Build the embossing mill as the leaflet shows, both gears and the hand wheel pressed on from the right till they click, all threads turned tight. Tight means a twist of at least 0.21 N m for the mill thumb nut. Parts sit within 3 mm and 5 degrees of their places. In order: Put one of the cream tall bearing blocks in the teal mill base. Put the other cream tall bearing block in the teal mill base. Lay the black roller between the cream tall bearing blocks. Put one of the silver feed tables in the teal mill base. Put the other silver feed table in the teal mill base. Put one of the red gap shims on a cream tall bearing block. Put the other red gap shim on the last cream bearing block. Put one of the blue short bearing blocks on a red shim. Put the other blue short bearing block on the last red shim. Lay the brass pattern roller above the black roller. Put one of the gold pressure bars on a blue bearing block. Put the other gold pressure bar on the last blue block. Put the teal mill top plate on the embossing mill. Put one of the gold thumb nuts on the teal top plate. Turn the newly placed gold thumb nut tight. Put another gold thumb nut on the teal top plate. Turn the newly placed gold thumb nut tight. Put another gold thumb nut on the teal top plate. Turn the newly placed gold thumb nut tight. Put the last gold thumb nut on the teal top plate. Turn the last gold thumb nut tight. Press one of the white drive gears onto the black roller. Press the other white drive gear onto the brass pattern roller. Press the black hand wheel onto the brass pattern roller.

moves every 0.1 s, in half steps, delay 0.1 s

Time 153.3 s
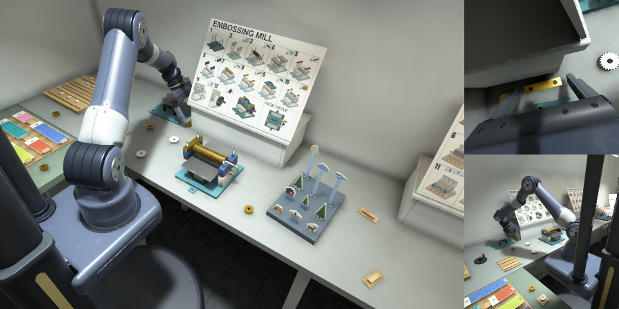C542 R470677497544586475451499413100e434572445

R500518498
R500508498
hold
hold
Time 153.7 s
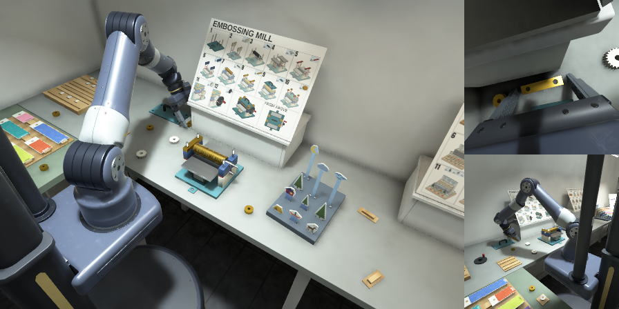C542 R470681497544586475451500413100e434575447

R500498498500500500473
hold
hold
hold
hold
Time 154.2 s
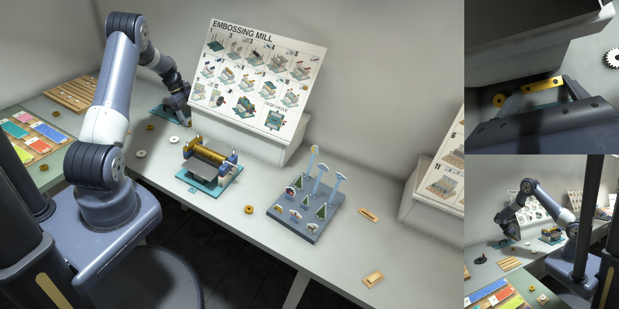C542 R470681497544586475451499413084e434575447

hold
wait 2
R499484496
R496468489
R482452468
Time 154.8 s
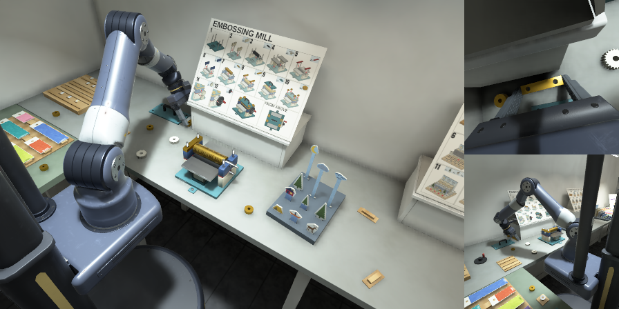C542 R469679497544586475451499413084e434574447

R467444442
R456440419500502500500
R451442404
R450440397
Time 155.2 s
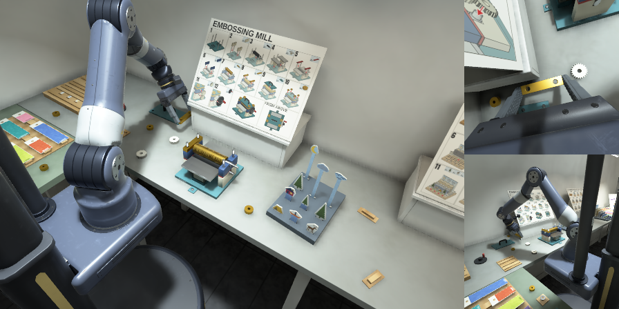C542 R462667483544586475451500413084e430562436

R452436398500502502500
R460430399500504502500
R476424403
R497416407500504500500
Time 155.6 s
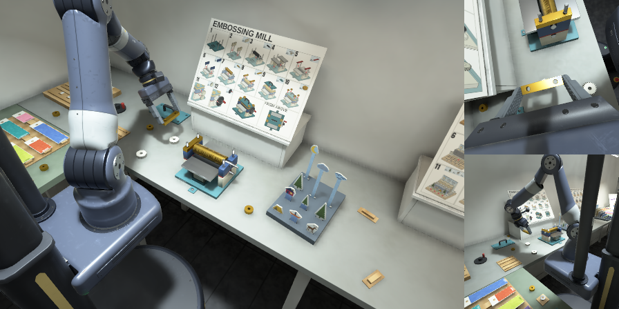C542 R453653462543587475450500414084e425547415

R519412412
R548420420
R573430426498504500500
R592452432
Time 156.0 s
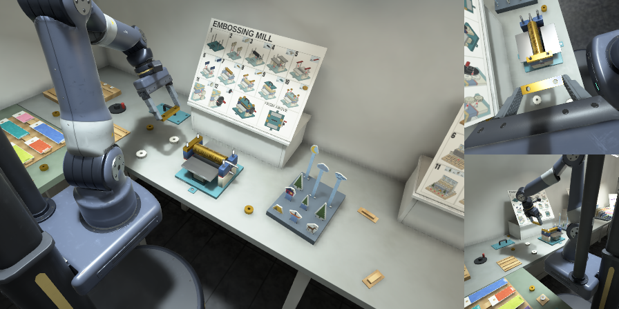C542 R459635443542587475448500414084e424540389

R604472436
R608492437500502500500
R610508436
R608526435498502498500
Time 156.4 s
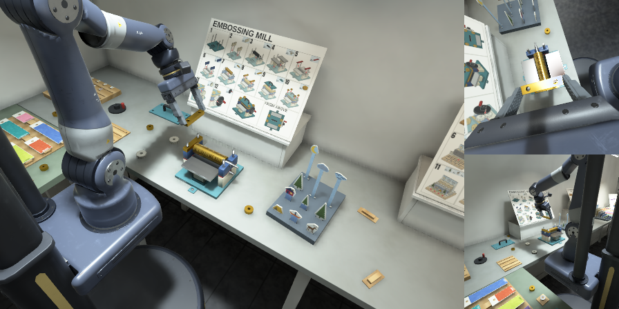C542 R481631429541587474447500415084e424539378

R600538435
R586546443
R570550451500500498500
R546544467
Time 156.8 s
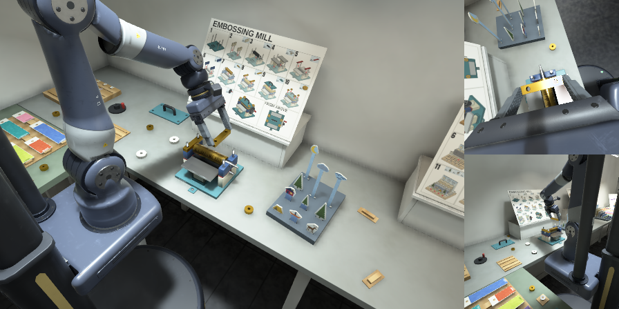C542 R501640416541587473446500416084e428539381

R522532482
R509516494
hold
hold
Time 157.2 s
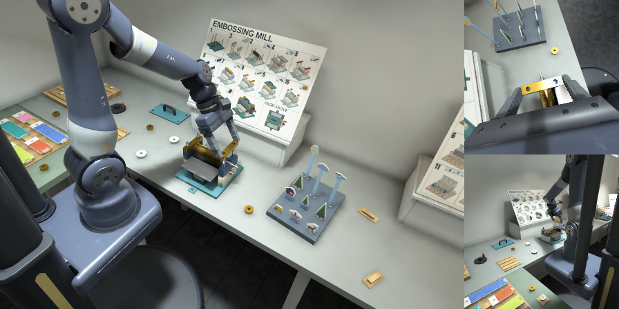C542 R506646413542587473446500416084e433540385

hold
hold
R500500500
hold
R500500502
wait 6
R498506500
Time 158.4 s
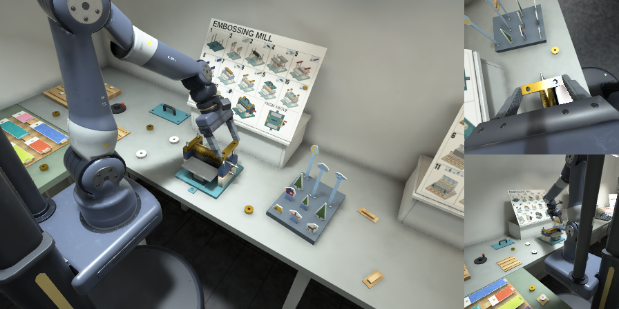C542 R506646413542587473446500416084e434540385

R498514502
R498516502
R500516500
R500516498
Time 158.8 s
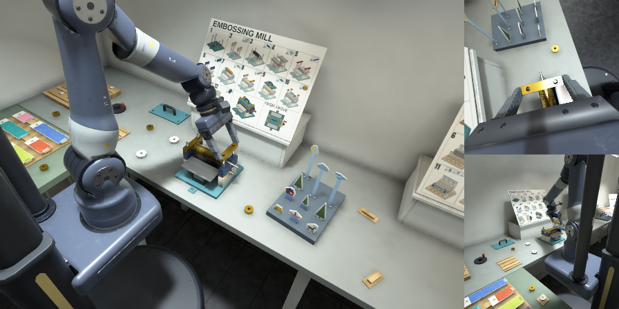C542 R505649414542587473446500416084e435540387

R500514498
R498510500
hold
hold
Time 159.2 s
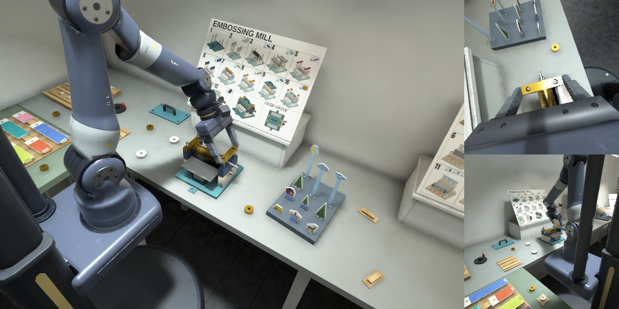C542 R505652413542587473446500416084e437540388

R500510500
R498522502500498502500
R498526502
R498526502
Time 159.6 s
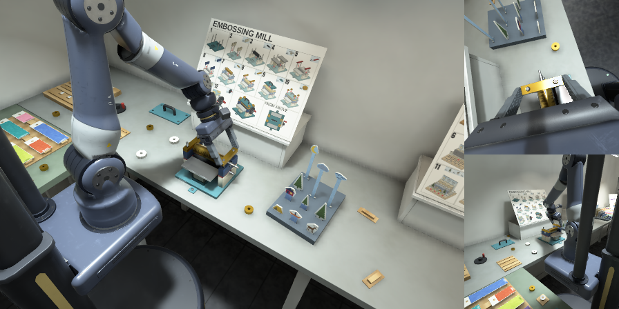C542 R506654414542586473446500416084e438541390

R498528502
R498526500503498505510
R498504500502498502509
hold
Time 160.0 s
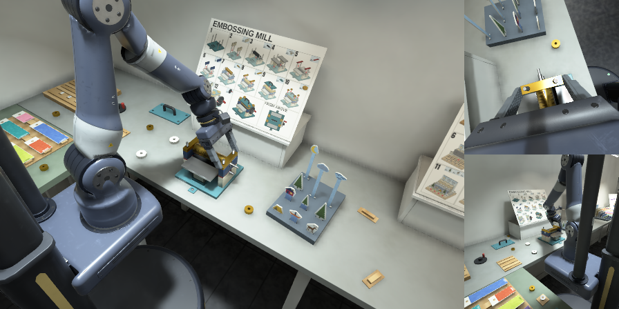C542 R505658414542587474447500415089e440542392

R500498500500500500500
hold
hold
R498484500
R492466500502500502500
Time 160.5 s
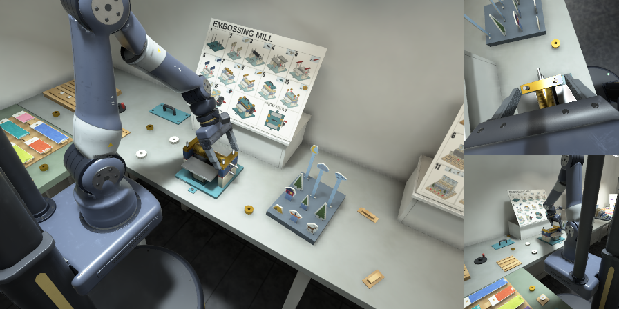C542 R505657414541587474447499415093e440542392

R466450505503500505500
R436446513505500505460
R404458529505500507460
R386476545506500511460
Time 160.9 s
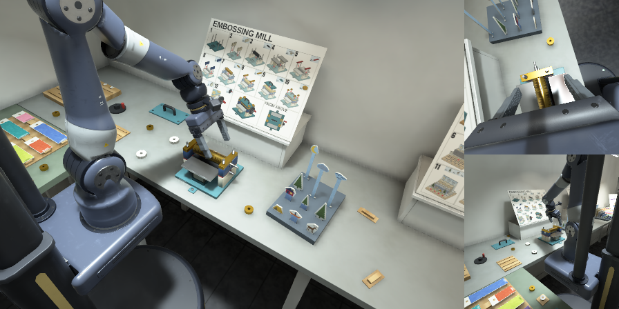C542 R495646416539589476447501415085e431539384

R384494565507500514460
R393506579509500516460
R402512594509500516465
R413514602511500517500
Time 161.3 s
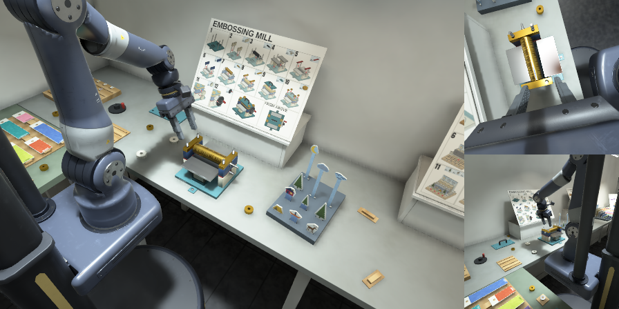C542 R471645431531593481447500415049e425539380

R423518612511500517500
R434520619510500519500
R443522625510500519500
R451522626511500517500
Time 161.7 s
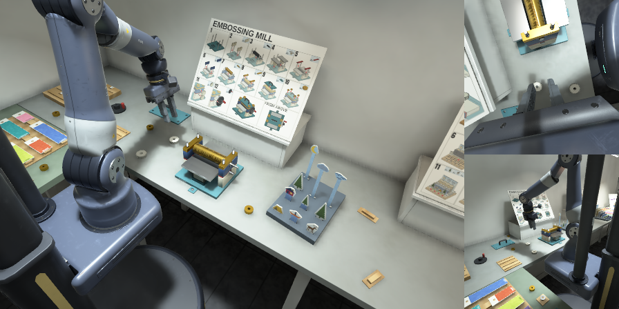C542 R455649456519597488447500415027e428541394

R458524630511500517500
R466526630511500515500
R474530630511500515500
R481532627510500512500
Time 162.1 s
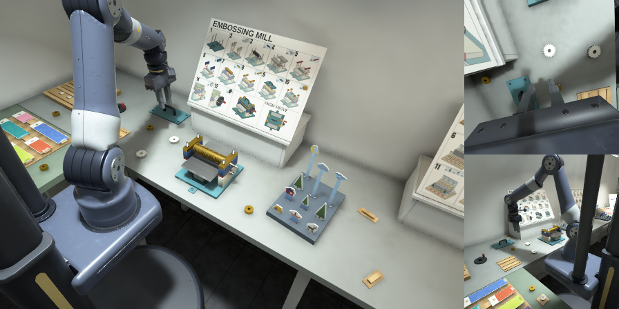C542 R446654484508600495447500415027e429548414

R487538618508500510500
R491544600507500508500
R496540565505500505500
R499532533503500503500
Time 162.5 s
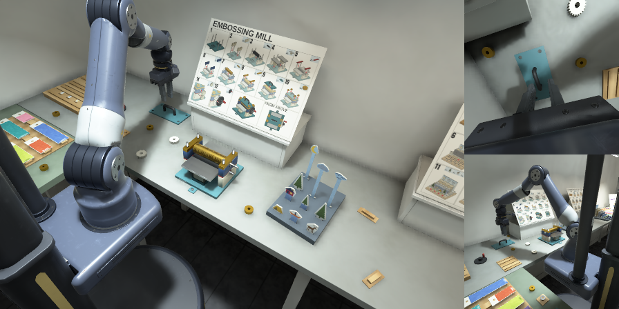C542 R443663508501600499447500415027e431560433

R502518511
hold
hold
hold
hold
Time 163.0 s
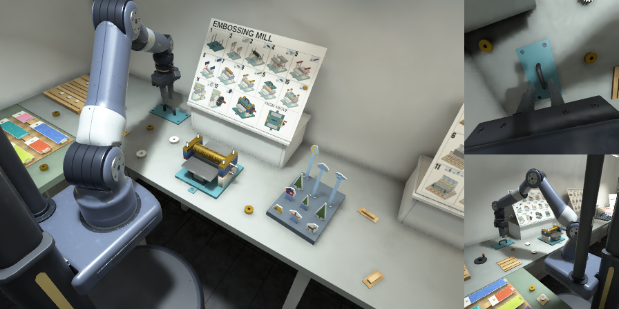C542 R443666510501600500447500415027e432564438

hold
R501498496
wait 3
R500506498
R500518498500500502500
R500532498
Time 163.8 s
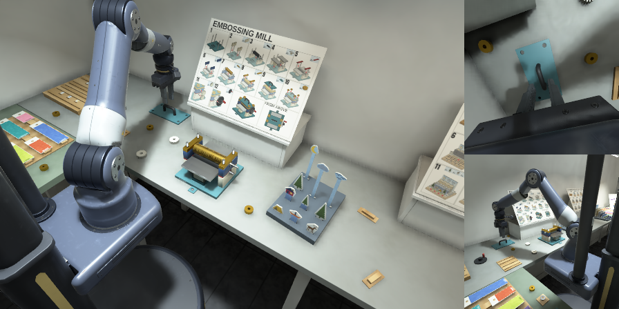C542 R443667510500600500447500415027e432564438

R500540498
R500536498
R500524498
hold
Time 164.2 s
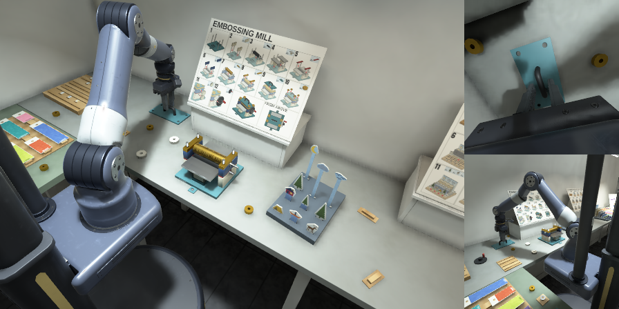C542 R443675510500600500447499415027e433567441

hold
R500498498
R500498498502500500473
hold
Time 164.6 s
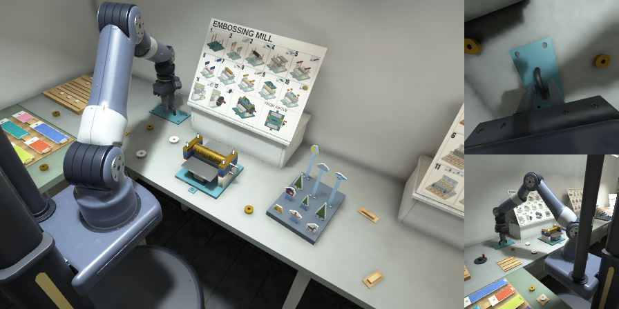C542 R443676510500600500447500415027e433568442

hold
hold
hold
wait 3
R500484498
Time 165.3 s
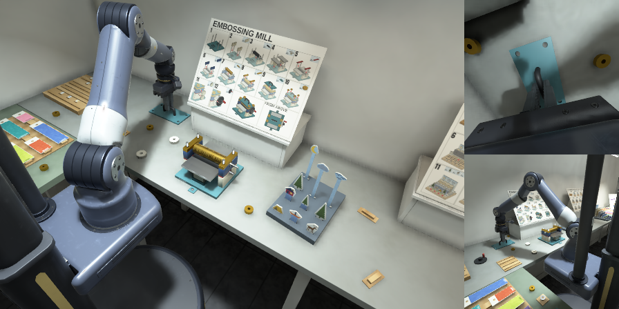C542 R443676510500600500447500415011e433568441

R501464494
R500438482
R500422461
R501420427
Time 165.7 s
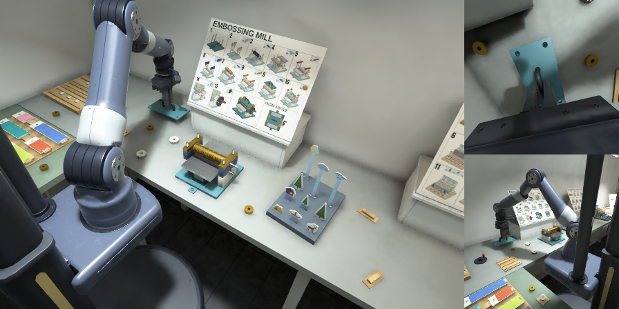C542 R443667508500600500447500415011e432564438

R504430395498502500500
R509444379
R515452374
R521458372
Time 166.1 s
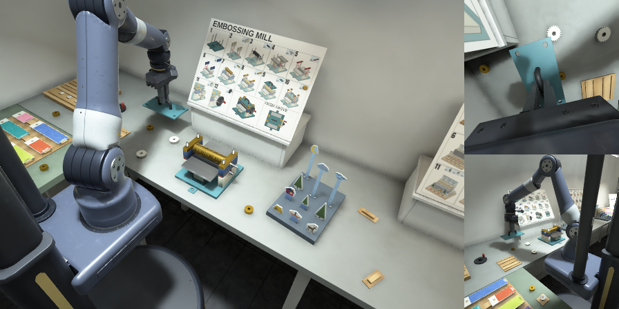C542 R444653485500600500447500415011e431549418

R527462373
R535464375
R541466376
R552468382
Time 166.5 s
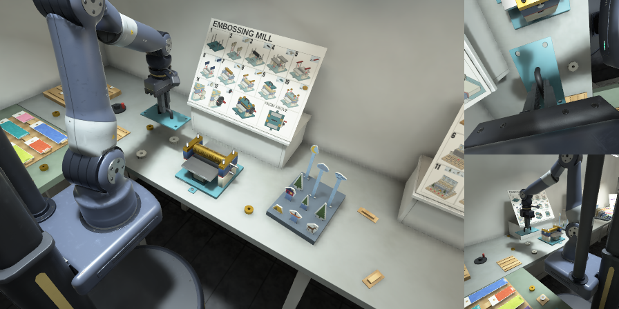C542 R451645458500600500447500415011e429540393

R563468387
R576470394498502500500
R586472402
R600476417
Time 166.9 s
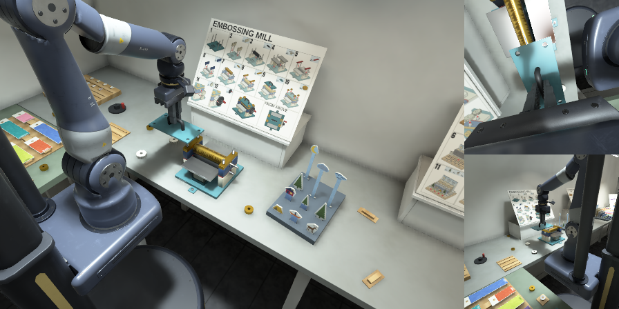C542 R465638434499600500446500416011e423539375

R611482432498500498500
R612498452
R603514469
R568524486
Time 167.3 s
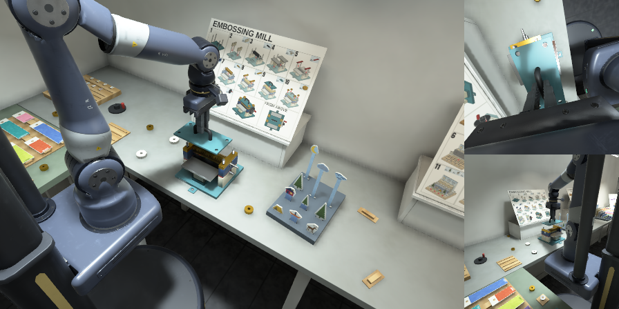C542 R488636421499600500446500416011e425539377

R536526495
R515516499
hold
hold
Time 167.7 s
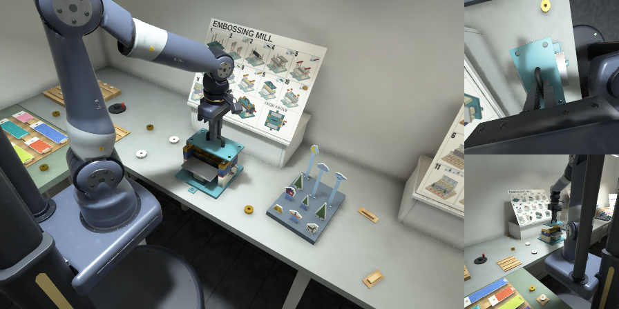C542 R495641420500600499446500416011e433539381

hold
hold
hold
R500500502
hold
hold
R500498500
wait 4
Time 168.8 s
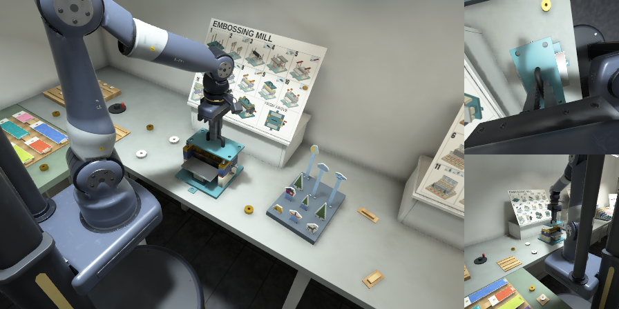C542 R495641420500600499446500416011e433539382

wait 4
R498500500
R493502503
R491502504
R491502504
R493504505
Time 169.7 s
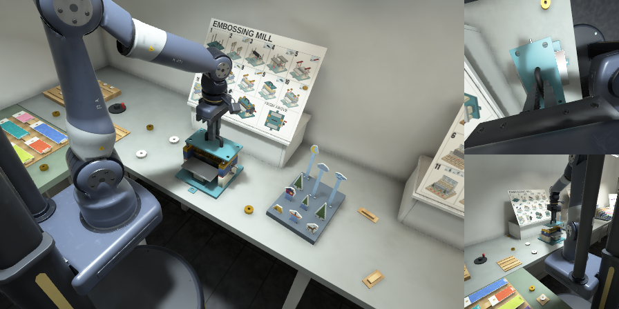C542 R494642421500600499446500416011e433539382

R492504507
R491504506500500502500
R491502504
R491504504
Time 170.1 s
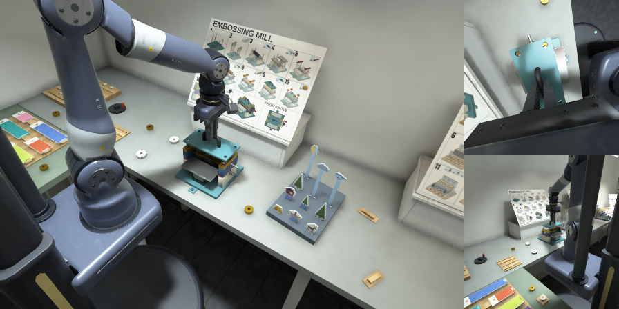C542 R492643422499600499446499416011e433539382

R495506503
R498508500
R500508498
R500508500
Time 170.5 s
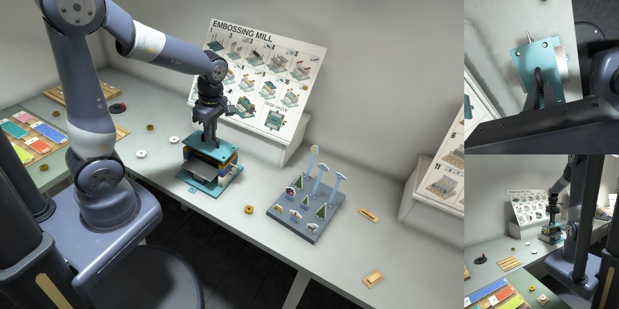C542 R491645423499600499446499416011e433539382

R500508500
R500510500
R500510498
R500510498
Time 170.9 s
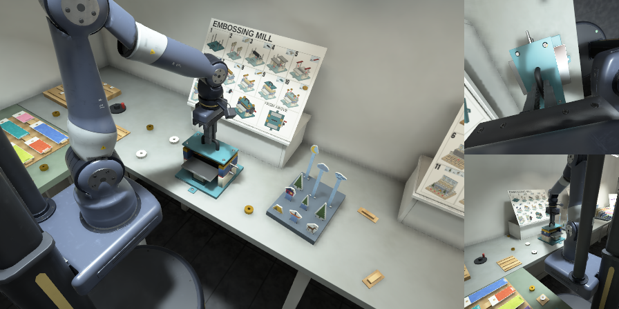C542 R491647423499600499446499416011e434540383

R500508500
R500508500
hold
hold
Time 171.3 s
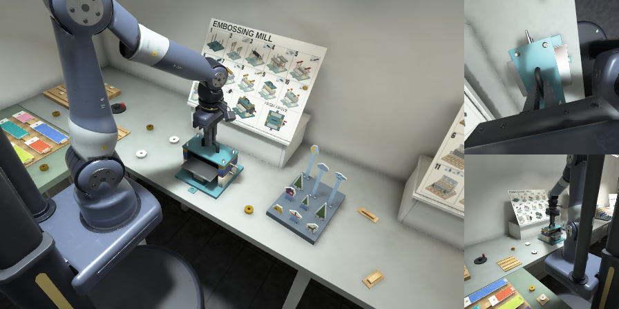C542 R491649423499600499446499416011e436540384

R500500500502500500510
hold
R500500500500500500500
hold
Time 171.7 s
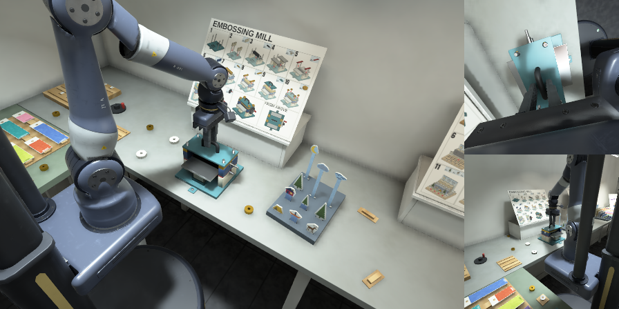C542 R491649423499600500446500416021e436540384

hold
hold
R500484498
R498468500
R487450503
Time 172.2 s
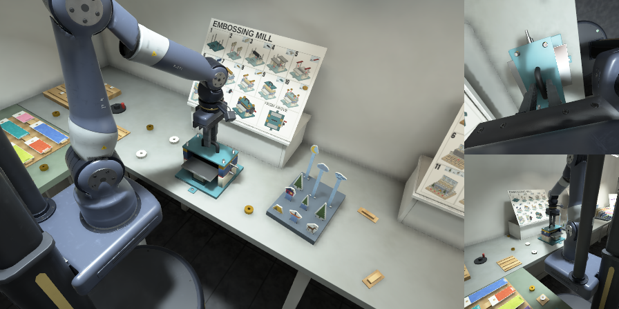C542 R491648423499600500446499416021e435540384

R471442512500496500500
R441452528500492500500
R409470542500488502521
R391486548500486502500
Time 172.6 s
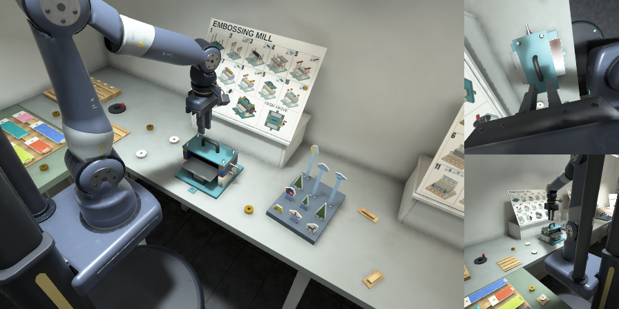C542 R484637426500600500448500414021e427539378

R387498551500486500500
R384508555502484500500
R386512555502482502500
R384514555500480502500
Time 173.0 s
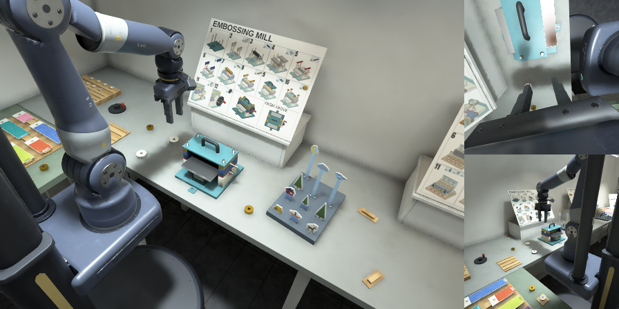C542 R460636438501600499458500409042e421539372

R384518555500478502500
R384520555502478502500
R384520555502478502500
R386522555502478502500
